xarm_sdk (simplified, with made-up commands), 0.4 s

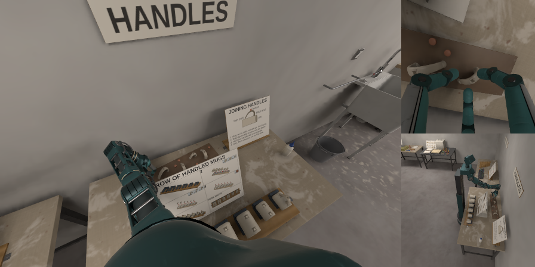R 537 103 91, -16 4 -99, 15 99 1, 38, tips 0 -27 153, 23 13 153, -23 14 153. Base. Head -24 48. Camera 102 -32 829, 61 -27 -74, -41 -91 0
arm.set_servo_cartesian([536.6, 102.8, 91.4, 179.2, -9.3, 171.4])
arm.set_gripper_position(216)
arm.move_thumb(0.0, -27.3, 152.5)
arm.move_index(23.3, 13.5, 152.5)
arm.move_middle(-23.4, 13.5, 152.6)
base.move(0.0, 0.0, 0.0)
head.move(-24.0, 48.1)

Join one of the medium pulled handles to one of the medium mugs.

arm.set_servo_cartesian([533.8, 110.8, 85.3, 178.3, -8.6, 173.0])
arm.move_index(23.5, 13.4, 152.5)
arm.move_middle(-23.5, 13.4, 152.5)
